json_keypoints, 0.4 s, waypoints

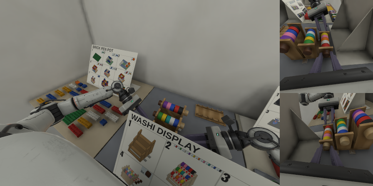R 405 -18 61, -22 79 -57, 93 -1 -37, 31. L 407 152 61, -9 -79 -61, -99 1 13, 32. Base. Camera 144 44 513, 67 39 -63, 51 -86 0
{"right": {"points": [431.5, -112.6, 129.2, 381.1, -17.4, 70.4, 428.7, -17.7, 51.4]}, "left": {"points": [418.1, 246.1, 134.4, 381.5, 152.2, 64.3, 432.7, 151.5, 57.5]}, "base": [0.0, 0.0, 0.000]}

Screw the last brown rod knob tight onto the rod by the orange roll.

{"right": {"points": [464.9, -113.0, 102.4, 394.5, -17.3, 76.4, 417.2, -17.5, 44.1]}, "left": {"points": [362.3, 247.9, 120.6, 389.1, 152.6, 49.9, 420.9, 152.2, 73.8]}, "base": [0.0, -0.1, 0.000]}
